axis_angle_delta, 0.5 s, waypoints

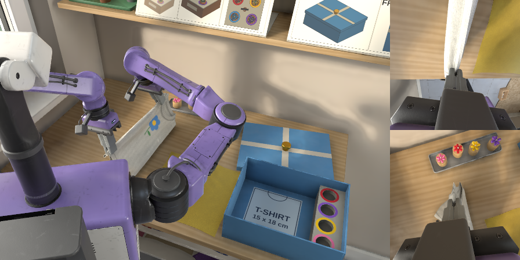R 575 -277 133, 28 -31 -91, -62 -78 8, 5. L 346 -106 133, -9 -12 -99, -59 -79 15, 4. Base. Camera -447 -211 841, 76 -14 -64, -18 -98 1

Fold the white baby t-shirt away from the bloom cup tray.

right position: 1.5 1.9 -3.2; rotation: -0.23 0.94 -0.26 7.4; gripper: 0.4
left position: 1.6 2.1 -3.3; rotation: -0.80 0.60 0.00 10.6; gripper: 0.4
